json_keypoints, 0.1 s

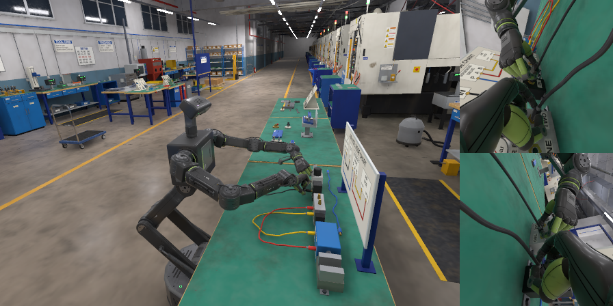R 642 -19 37, 58 16 -80, 6 97 24, 0, tips 19 36 106, 19 56 106, 7 44 68, -10 41 60, -22 40 54. L 656 85 41, 57 -22 -79, 3 97 -24, 5, tips 19 -32 107, 19 -60 108, 6 -45 63, -10 -43 56, -22 -42 51. Base. Camera 586 -1291 743, -25 90 -36, 97 25 -5
{"right": {"points": [572.6, -38.7, 132.6, 641.9, -28.6, 34.6, 643.0, -9.2, 39.5], "thumb": [18.6, 35.6, 105.6], "index": [18.9, 55.5, 105.6], "middle": [6.7, 43.8, 68.3], "ring": [-10.1, 41.3, 60.1], "little": [-21.9, 40.0, 54.1]}, "left": {"points": [587.8, 111.1, 136.2, 656.7, 97.4, 38.1, 656.0, 73.0, 44.2], "thumb": [19.1, -32.0, 106.9], "index": [18.8, -59.7, 107.5], "middle": [6.1, -44.6, 63.0], "ring": [-9.7, -43.3, 55.7], "little": [-21.8, -41.7, 50.8]}, "base": [0.0, 0.0, 0.000]}

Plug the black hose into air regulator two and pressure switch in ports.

{"right": {"points": [573.0, -38.9, 132.0, 641.6, -31.2, 32.7, 642.3, -2.2, 39.9], "thumb": [17.6, 28.6, 107.6], "index": [18.0, 65.5, 107.6], "middle": [5.7, 43.4, 73.4], "ring": [-10.2, 40.9, 62.7], "little": [-21.1, 39.9, 57.0]}, "left": {"points": [584.5, 110.9, 135.0, 652.4, 98.4, 35.9, 651.6, 71.5, 42.7], "thumb": [18.7, -30.4, 106.8], "index": [18.5, -61.4, 107.5], "middle": [6.1, -44.6, 63.1], "ring": [-9.8, -43.5, 55.6], "little": [-21.5, -41.7, 50.8]}, "base": [0.2, 0.0, 0.000]}
